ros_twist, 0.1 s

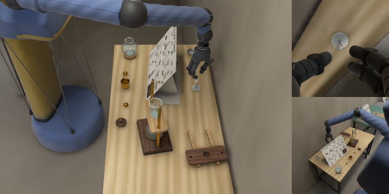R 927 -63 129, 0 0 -100, -69 -72 0, 28, tips 0 -26 177, 15 25 178, -15 25 178. Base. Camera 926 -1401 1421, -14 64 -75, 97 22 1

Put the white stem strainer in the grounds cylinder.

twist: {linear: {x: -0.005, y: 0.028, z: -0.107}, angular: {x: 0.00, y: 0.00, z: 0.00}}
gripper: {position: 0.028}
thumb: {thumb_x: 0.000, thumb_y: 0.000, thumb_z: 0.000}
index: {index_x: 0.000, index_y: 0.000, index_z: 0.000}
middle: {middle_x: 0.000, middle_y: 0.000, middle_z: 0.000}
cmd_vel: {linear: {x: 0.000, y: 0.000}, angular: {z: 0.00}}
